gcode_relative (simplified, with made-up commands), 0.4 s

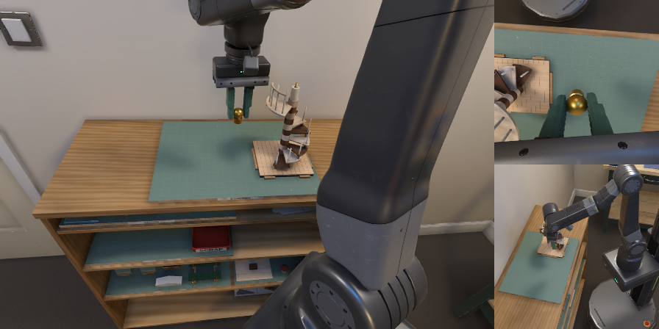R 452 -152 1075, 0 1 -100, 51 86 1, 25. Base. Camera 75 242 1409, 48 -57 -67, -72 -69 7

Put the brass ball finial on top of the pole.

G91 G1 X-13.3 Y-48.8 Z70.9 A0.2 B-0.1 C28.2 S0.0
